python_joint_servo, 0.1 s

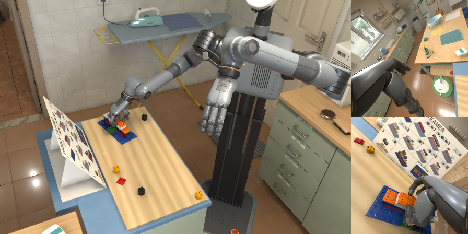R joints -47 24 25 116 29 -48 19, 229 -577 73, -2 2 -100, 80 -60 -3, 15, tips 16 24 107, 26 66 109, 6 45 64, -14 42 57. L joints 104 40 -62 76 -107 91 -124, 588 -38 540, 0 0 -100, -100 0 0, 96, tips 17 13 122, 29 -106 123, 6 -107 125, -18 -107 121. Torso joints 830. Camera 1415 116 1191, -75 -25 -62, -35 93 5
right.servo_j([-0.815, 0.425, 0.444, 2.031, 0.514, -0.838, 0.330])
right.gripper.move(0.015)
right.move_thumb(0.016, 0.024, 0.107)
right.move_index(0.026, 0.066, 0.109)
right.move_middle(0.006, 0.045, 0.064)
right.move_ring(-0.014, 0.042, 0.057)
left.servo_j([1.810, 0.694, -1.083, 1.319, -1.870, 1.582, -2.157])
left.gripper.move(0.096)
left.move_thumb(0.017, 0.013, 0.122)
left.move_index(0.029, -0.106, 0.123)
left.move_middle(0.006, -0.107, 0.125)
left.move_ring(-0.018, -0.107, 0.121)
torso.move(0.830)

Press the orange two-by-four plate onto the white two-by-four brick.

right.servo_j([-0.790, 0.425, 0.425, 1.981, 0.511, -0.824, 0.323])
right.gripper.move(0.000)
right.move_thumb(0.019, 0.042, 0.101)
right.move_index(0.024, 0.049, 0.100)
right.move_middle(0.006, 0.044, 0.064)
right.move_ring(-0.014, 0.043, 0.056)
left.servo_j([1.818, 0.668, -1.088, 1.285, -1.874, 1.581, -2.166])
torso.move(0.829)
